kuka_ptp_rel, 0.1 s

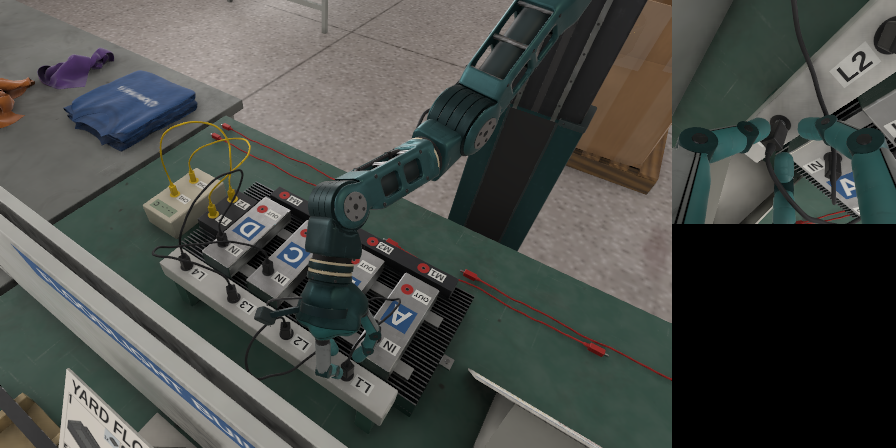R joints 13 41 52 34 -57 149, 668 -41 161, 7 25 -97, -97 -23 -13, 30, tips 0 -23 153, 20 12 153, -20 12 152. Torso joints 811. Base. Camera 911 99 769, -56 -37 -74, -57 82 3

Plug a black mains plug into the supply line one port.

PTP_REL {A1 -1.71, A2 0.46, A3 0.65, A4 -4.54, A5 -0.70, A6 2.05}
GRIP(29.4)
